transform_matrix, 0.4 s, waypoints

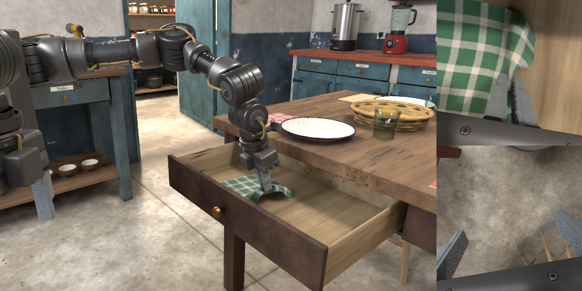R 368 -212 842, 0 0 -100, 0 100 0, 110. L 677 280 682, 25 18 -95, 59 -81 0, 7. Camera 656 -510 1084, -12 93 -35, 99 13 0
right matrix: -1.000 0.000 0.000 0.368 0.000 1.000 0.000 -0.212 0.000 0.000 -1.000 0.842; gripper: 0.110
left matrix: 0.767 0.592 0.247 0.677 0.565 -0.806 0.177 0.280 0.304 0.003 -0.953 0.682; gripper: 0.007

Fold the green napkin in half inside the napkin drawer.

left matrix: 0.761 0.600 0.248 0.645 0.571 -0.800 0.186 0.325 0.310 0.000 -0.951 0.709; gripper: 0.006
